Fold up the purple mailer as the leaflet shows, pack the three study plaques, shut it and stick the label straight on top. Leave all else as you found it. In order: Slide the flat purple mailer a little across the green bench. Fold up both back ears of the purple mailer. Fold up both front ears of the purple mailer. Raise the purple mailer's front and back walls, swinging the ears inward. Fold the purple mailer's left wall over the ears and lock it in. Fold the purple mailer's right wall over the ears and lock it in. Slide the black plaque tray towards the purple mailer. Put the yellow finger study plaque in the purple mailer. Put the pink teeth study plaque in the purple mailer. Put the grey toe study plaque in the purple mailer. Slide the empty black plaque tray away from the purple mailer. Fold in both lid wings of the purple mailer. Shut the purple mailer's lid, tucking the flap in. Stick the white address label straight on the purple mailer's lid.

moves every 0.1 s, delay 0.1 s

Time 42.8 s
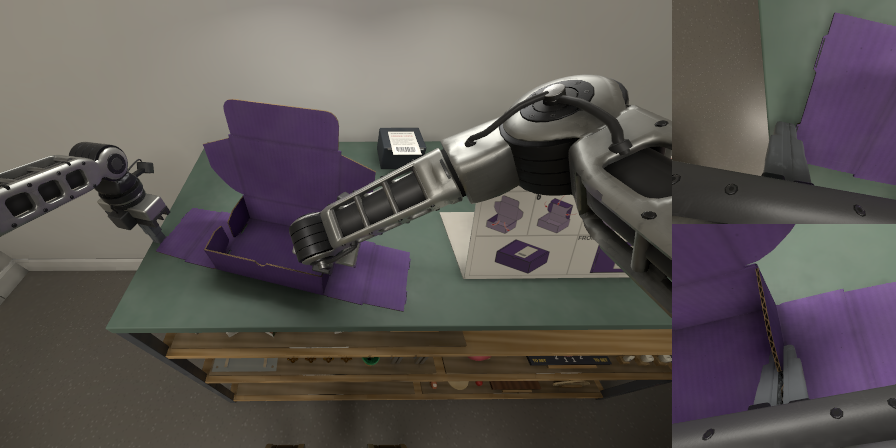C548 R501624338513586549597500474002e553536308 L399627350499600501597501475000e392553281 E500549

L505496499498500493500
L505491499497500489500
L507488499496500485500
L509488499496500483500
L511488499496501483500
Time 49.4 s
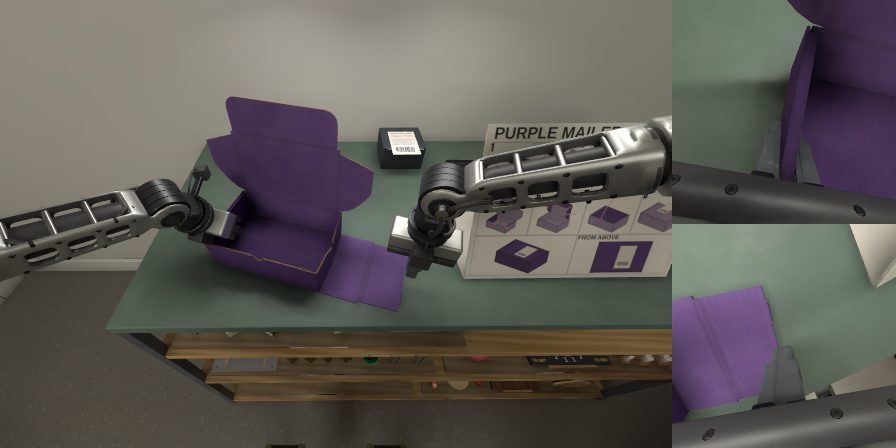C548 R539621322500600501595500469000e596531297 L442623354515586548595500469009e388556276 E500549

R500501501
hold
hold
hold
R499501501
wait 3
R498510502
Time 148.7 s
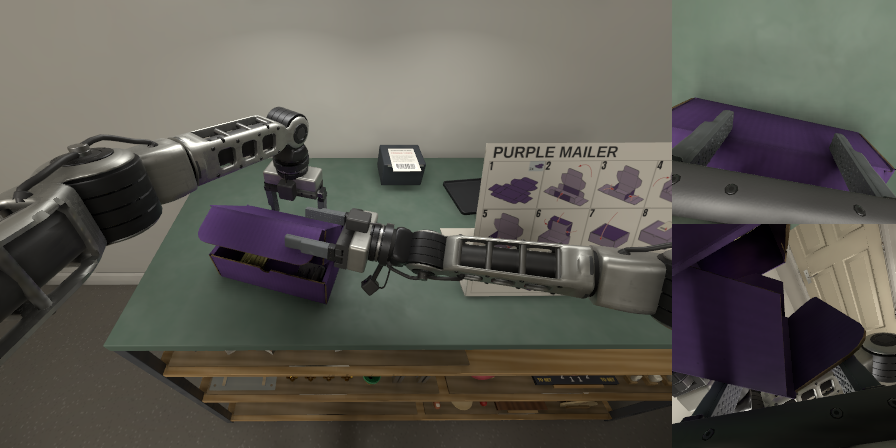C546 R484587334404500528472481406080e597564286 L479614366500600500596500472104e441547306 E500546

R501506501511500496500
R501506501510500497497
R501506500510500497500
R501506501510500496495
R501507502510500496500
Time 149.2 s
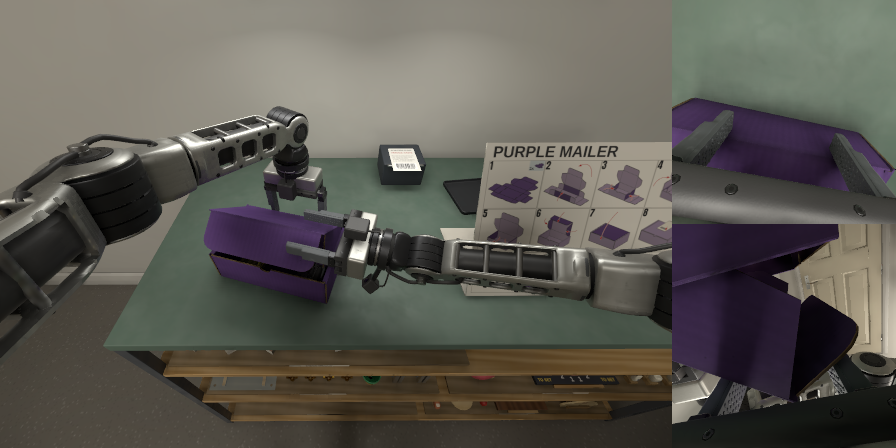C546 R484589333404499528472500404072e596564287 L479614366500600500596500472104e441547306 E500546

R501507502511501496495e499500501
R501506501511501496500e499500500
R501506501511500497490e499500500
R502506502512500496500
R502505504513500495491
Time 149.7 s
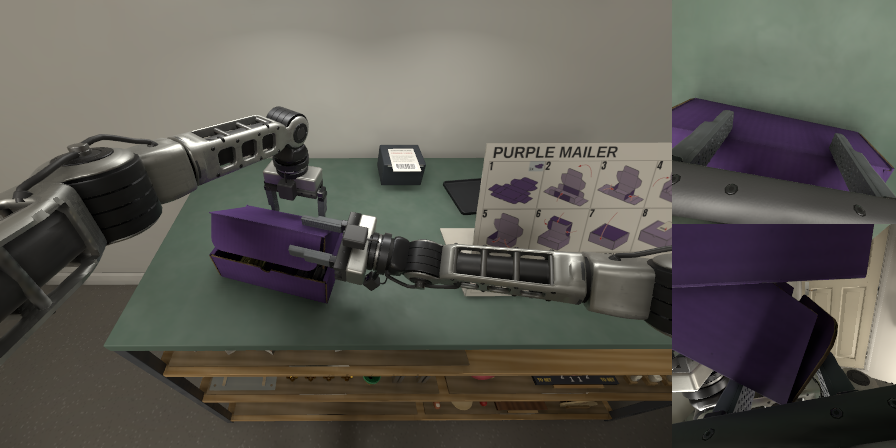C546 R483592333404500528473520406054e596565287 L479614367500600500596500472104e441547306 E500546

R502505503514501495500
R501507502515501496500e499502500
R500511499514501495500e498502501
R500514497513500495500e498504499
R499515495511500496500e497507497
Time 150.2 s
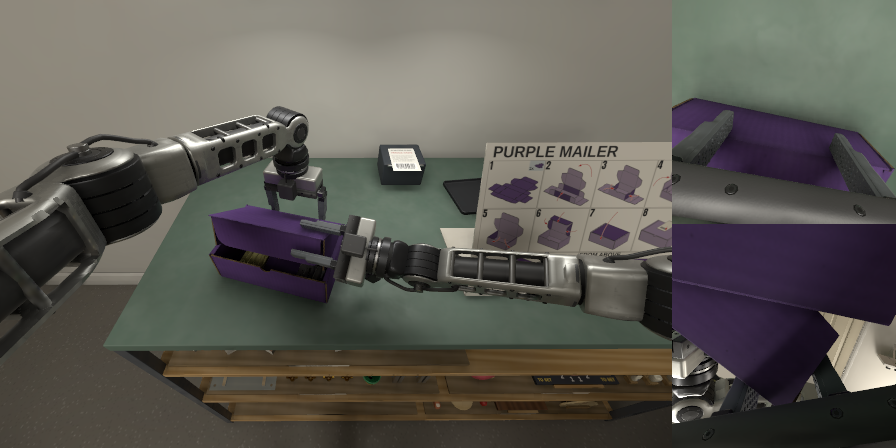C546 R483594332404499528475545414045e595566286 L479614366500600500596500472104e441547306 E500546

R499515494508501497505e497508496
R499513495504501498500e498508495
R500511496
R500507497500500500500
hold
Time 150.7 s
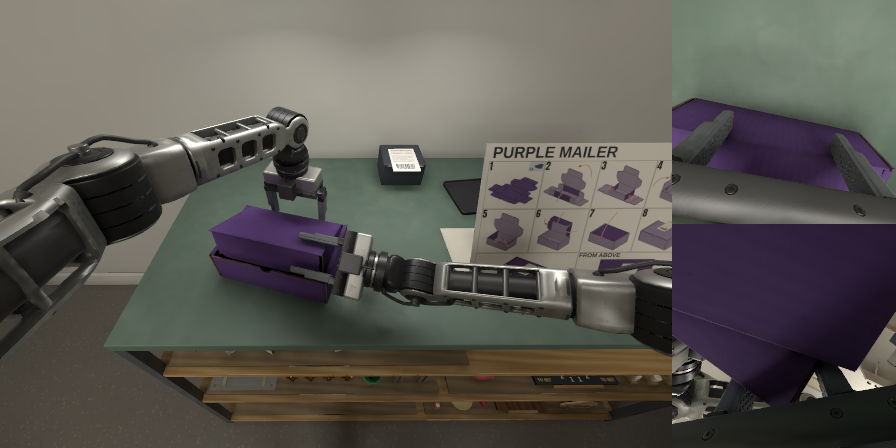C546 R483600330404500528477556420051e594570285 L479614366500600500596500472104e441547306 E500546

hold
L500478499501500500489
L498457497502500499477
R501501501499501500497 L489458485503500499500
R501501501500500500496 L482474471503500499489e448487491
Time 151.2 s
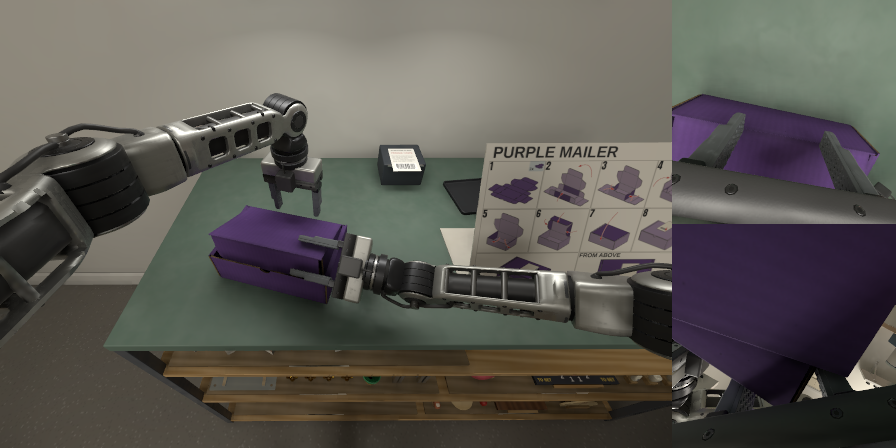C546 R482601329404500528477556420051e594570284 L479605366500600502596500472081e436543307 E500546

R500501500500500500500 L478490461502500499500
R500501500 L485499469501500499500
L494503486500500500500
hold
hold
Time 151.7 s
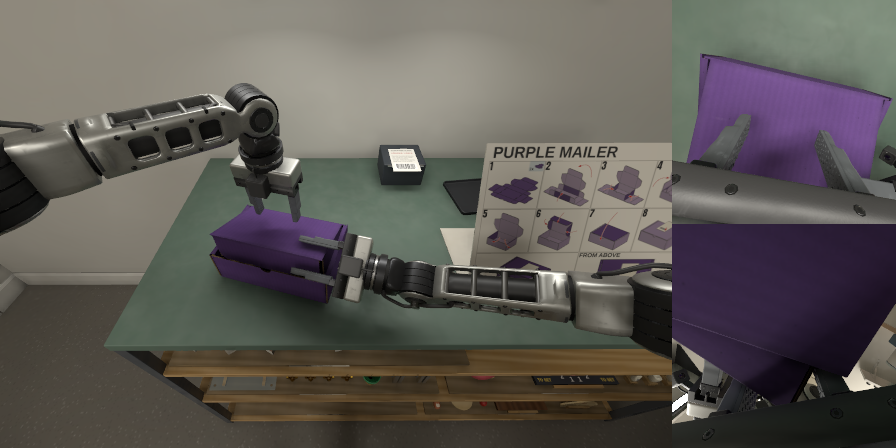C546 R483601329404500528477556421048e594570284 L472599352502600506596500472070e416540302 E500546

R500500500 L500500500500500500500
hold
hold
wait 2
L496502490501500499500
R500500501500500500515 L493505481
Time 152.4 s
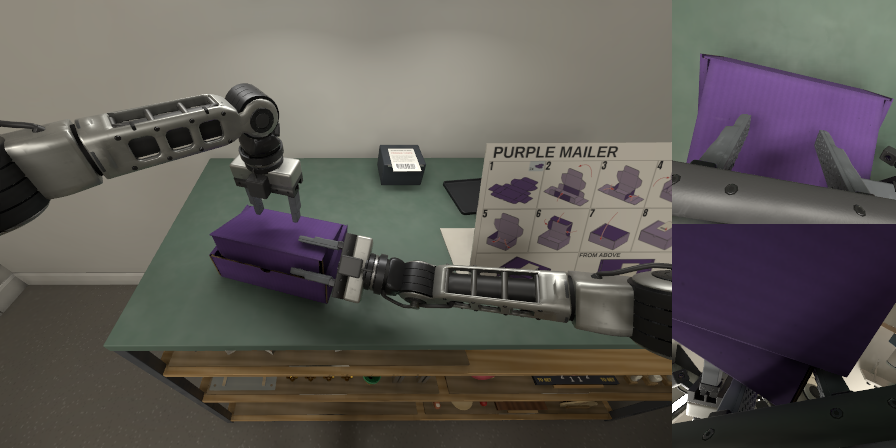C546 R483601329404500528477556420048e594570284 L471599352502600506596500472070e416540302 E500546

R501497500499500501500 L494508485
R505494499497500501500 L498509495
R519493494 L500507499
R533495489 L499506499
R541498486 L499510498
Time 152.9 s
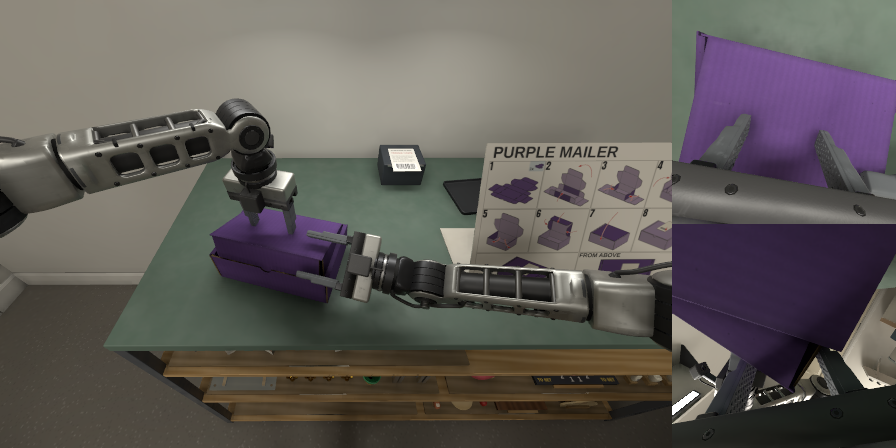C546 R488599327404500528477554419063e597568283 L470602347502600507596500472070e411542299 E500546

R539496491500501501500 L499514497
R524488512499506505500 L499517497
R508479536499511509500 L499518498
R502476546498514511500 L499518499
R504477547497515511500 L500517500
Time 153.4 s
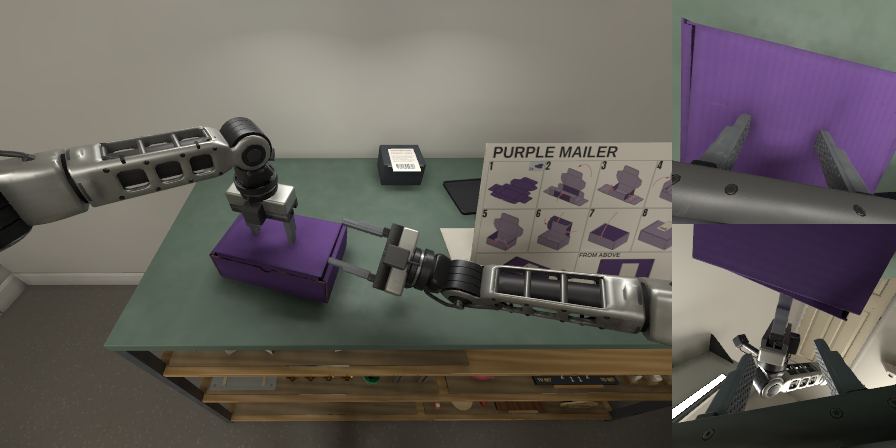C546 R501593334408493538463550422063e606565277 L469609346502600507596500472070e411545298 E500546

R508478545496515511500 L500514499
R510480545496515511497 L500511500499500500487
R512482544495515510500 L501496500498500500500
R514484542495515510496 L503479502497500501474
R517484539495515511500 L509465508498500501500e511481509
